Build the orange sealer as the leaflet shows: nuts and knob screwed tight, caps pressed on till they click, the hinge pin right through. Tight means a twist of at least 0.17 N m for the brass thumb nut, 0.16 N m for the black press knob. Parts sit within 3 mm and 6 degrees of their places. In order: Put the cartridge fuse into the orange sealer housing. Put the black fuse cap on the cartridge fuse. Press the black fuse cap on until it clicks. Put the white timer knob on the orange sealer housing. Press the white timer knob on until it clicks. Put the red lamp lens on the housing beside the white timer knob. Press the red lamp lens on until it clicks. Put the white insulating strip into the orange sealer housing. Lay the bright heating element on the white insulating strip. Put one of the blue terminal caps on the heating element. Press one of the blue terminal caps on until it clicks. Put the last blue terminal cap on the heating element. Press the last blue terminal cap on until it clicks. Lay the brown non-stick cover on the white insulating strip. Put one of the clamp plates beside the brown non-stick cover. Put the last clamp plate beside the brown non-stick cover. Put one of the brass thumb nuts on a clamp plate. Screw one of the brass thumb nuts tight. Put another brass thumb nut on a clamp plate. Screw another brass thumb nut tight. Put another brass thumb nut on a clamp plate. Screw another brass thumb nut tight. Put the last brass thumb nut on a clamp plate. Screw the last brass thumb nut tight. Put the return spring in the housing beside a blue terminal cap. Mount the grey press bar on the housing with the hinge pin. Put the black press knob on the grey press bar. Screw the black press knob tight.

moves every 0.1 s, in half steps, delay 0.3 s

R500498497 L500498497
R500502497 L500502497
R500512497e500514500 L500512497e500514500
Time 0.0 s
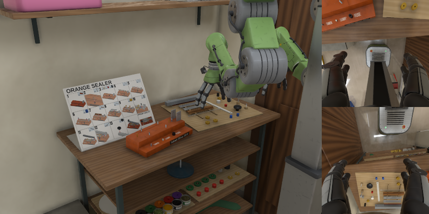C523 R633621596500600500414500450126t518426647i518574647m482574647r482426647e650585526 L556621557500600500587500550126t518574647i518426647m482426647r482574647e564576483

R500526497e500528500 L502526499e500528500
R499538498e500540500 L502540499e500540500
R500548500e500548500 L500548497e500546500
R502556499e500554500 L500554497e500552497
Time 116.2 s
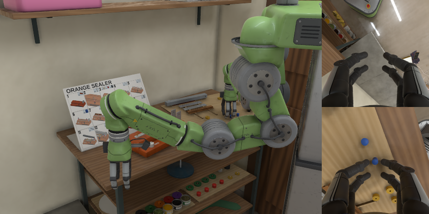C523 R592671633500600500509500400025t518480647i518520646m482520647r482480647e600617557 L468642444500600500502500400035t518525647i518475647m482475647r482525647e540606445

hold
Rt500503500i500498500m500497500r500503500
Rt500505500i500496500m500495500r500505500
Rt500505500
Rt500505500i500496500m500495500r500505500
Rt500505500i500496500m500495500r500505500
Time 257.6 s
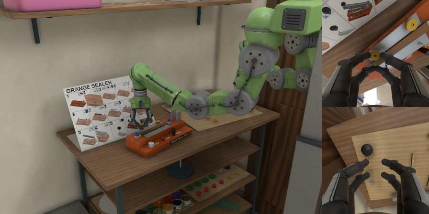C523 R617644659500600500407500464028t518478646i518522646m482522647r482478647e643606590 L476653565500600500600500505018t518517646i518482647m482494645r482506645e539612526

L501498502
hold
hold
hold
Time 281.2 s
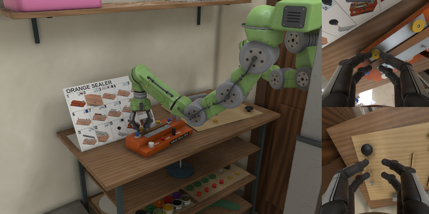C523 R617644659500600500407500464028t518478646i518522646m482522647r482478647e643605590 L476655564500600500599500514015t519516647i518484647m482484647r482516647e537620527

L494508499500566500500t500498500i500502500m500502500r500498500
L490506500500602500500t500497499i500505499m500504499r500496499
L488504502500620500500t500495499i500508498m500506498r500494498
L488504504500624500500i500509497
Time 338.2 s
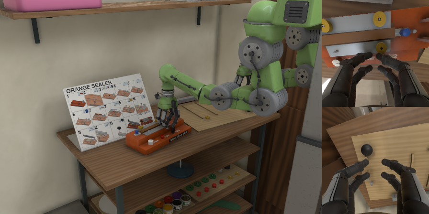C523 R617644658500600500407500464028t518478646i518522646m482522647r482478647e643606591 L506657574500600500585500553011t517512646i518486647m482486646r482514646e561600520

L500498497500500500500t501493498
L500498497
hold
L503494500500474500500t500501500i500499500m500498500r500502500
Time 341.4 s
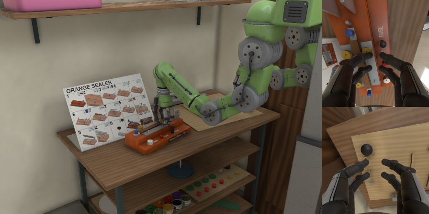C523 R616644659500600500407500464028t518478646i518522646m482522647r482478647e643606591 L501654575500600501565501424014t519516647i518486646m482485647r482516647e554620526

Li500495502
Li500494502
L500508497498508501500t500498499i500499501m500503499r500497499
L499514498498518501500t500495498i500504499m500508497r500492497
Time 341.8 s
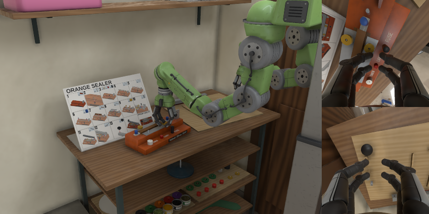C523 R617644659500600500407500464028t518478646i518522646m482522647r482478647e643606591 L503654574500600501591500458013t519516647i518487645m482484647r482516647e555620525

L497516500499544498500t500492497i500509497m500512495r500488495
L497516502499576498500t500492497i500510497m500511495r500489495
L498514504497598500500m500507497r500492497
L499512506497608500500t500497499m500505499
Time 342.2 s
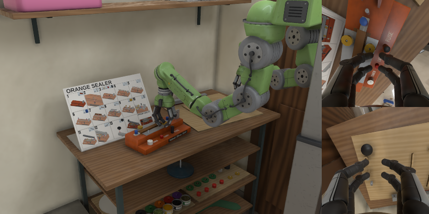C523 R617644659500600500407500464028t518478646i518522646m482522647r482478647e643606591 L502655574499600501589501454010t519514646i518488644m482487646r482514646e555620525

L499504508497608500500t500506503i500489506m500492504r500508504
L500502513500608500500i500486507r500508504
L503502513500608500500i500485506m500493503
L506502513500608500500i500484506
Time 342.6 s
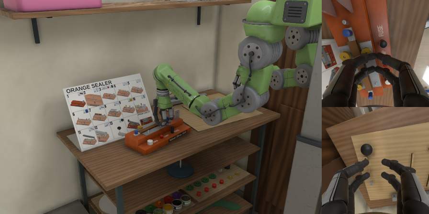C523 R616644659500600500407500464028t518478646i518522646m482522647r482478647e643606591 L501656576500600500546500411000t519509644i518496642m482494643r482506643e554619526

L506504513500606500500i500483505
L508502514500606500500i500484505
L512500511500606500500i500493501
L518500506500608500500i500504499m500496501
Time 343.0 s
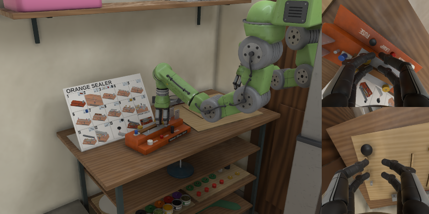C523 R616644658500600500407500464028t518478646i518522646m482522647r482478647e643606591 L501656578500600500473500404007t519514647i518491645m482486647r482514647e554616527

L521500501500586500500i500508497m500493502
L518500496500546500500i500508498m500490503
Lm500488504
L508504491m500488504
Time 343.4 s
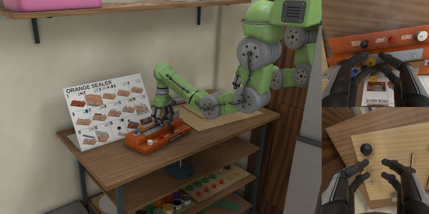C523 R616644659500600500407500464028t518478646i518522646m482522647r482478647e643606591 L501657581500600500415500448021t519514647i518478649m482493644r482514647e554613528

Lm500491503
Lm500496501
L499496498502498499500t500505500i500495500m500496500r500506500
L499488498500490500500t500507500i500493500m500497499r500509500
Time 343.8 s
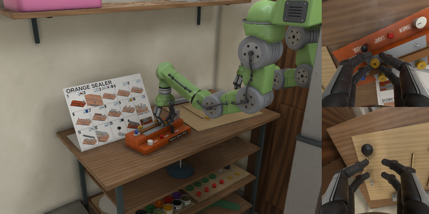C523 R617644659500600500407500464028t518478646i518522646m482522647r482478647e643606590 L503656581499600500406499465013t519514647i518485647m482483647r482514647e555613527

L498484497505470503500m500499499
L495486494515442509500m500500499r500504500
L494492489520422515500r500501500
L496496488519416518500
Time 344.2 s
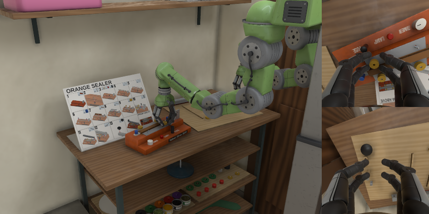C523 R616644659500600500407500464028t518478646i518522646m482522647r482478647e643606591 L503656581500600500407500462020t519518647i518482647m482478648r482518647e555612527

L497496490516416520500
L498496491514414524500
L501502492509432521500
L496508495504464512500
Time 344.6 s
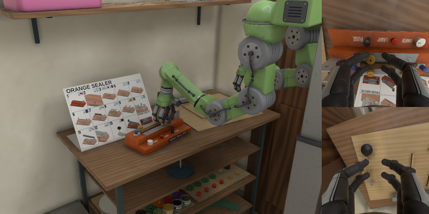C523 R616644658500600500407500464028t518478646i518522646m482522647r482478647e643606591 L501654580488599509436499423027t519521647i518479647m482478647r482522647e559619522

L490516497
L488518497
L489514496i500503500
Li500505499
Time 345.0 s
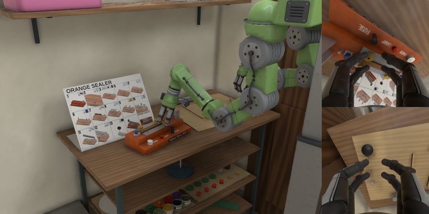C523 R617644659500600500407500464028t518478646i518522646m482522647r482478647e643606591 L502654579472596507477500403029t519521647i518476647m482478647r482522647e565624520

Li500507499
Li500508499
hold
Lt500495500i500502500m500506500r500495500
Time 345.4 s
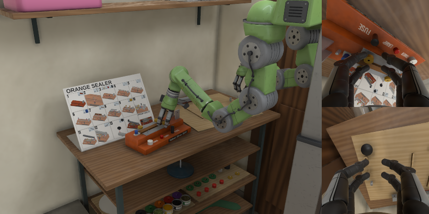C523 R616644659500600500407500464028t518478646i518522646m482522647r482478647e643606591 L501656579472596507477501403032t519521647i518474647m482478647r482522647e565625520

hold
Lt500495500m500506500r500495500
Lt500495500i500502500m500506500r500494500
Lt500495500m500506500r500495500
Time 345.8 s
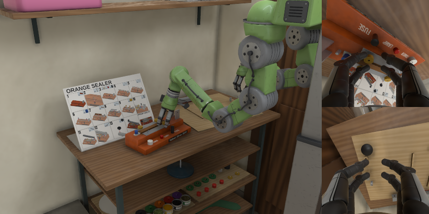C523 R617644659500600500407500464028t518478646i518522646m482522647r482478647e643606591 L501656579472596507477501403030t519519647i518474647m482481647r482520647e565625520

Lt500495500i500502500m500506500r500494500
Lt500495500m500506500r500494500
Lt500495500m500506500r500494500
Lt500495500m500506500r500494500
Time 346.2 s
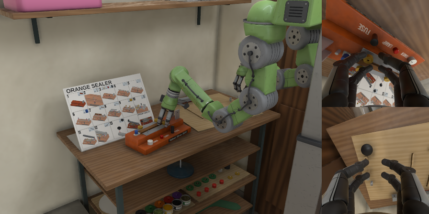C523 R617644659500600500407500464028t518478646i518522646m482522647r482478647e643606591 L501656579472596507477501403024t519513647i518472647m482488647r482514647e565625520

L493502495498502501500t500495500i500502500r500494500
Lt500493496i500514496m500512494r500488494
Lt500483489i500532487m500528481r500473482
Lt500474480i500547474m500541465r500460467
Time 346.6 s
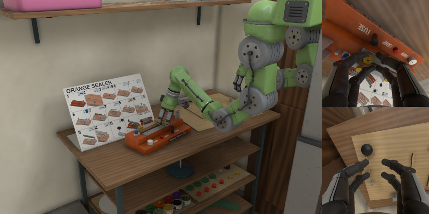C523 R617644659500600500407500464028t518478646i518522646m482522647r482478647e643606591 L501656579472596507477501403019t519507647i518472647m482494647r482508647e565625520

Lt500477482i500548471m500543462r500458463
L489496493t500487491i500538478m500540466r500460468
Lt500493496i500527486m500533475r500467476
Lt500499499i500519492m500525483r500476484
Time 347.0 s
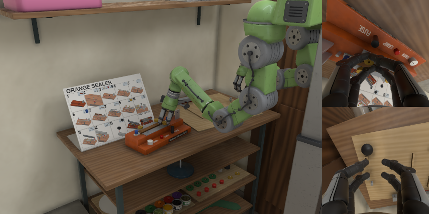C523 R617644659500600499407500464028t518478646i518522646m482522647r482478647e643606591 L502657579473596507476500403000t519491637i518485643m482496645r482505645e565625520

Lt500515509i500496504m500496502r500502502
Lt500515508m500496501r500503501
Lt500514507i500497503m500496501
Lt500505502i500500502r500501500
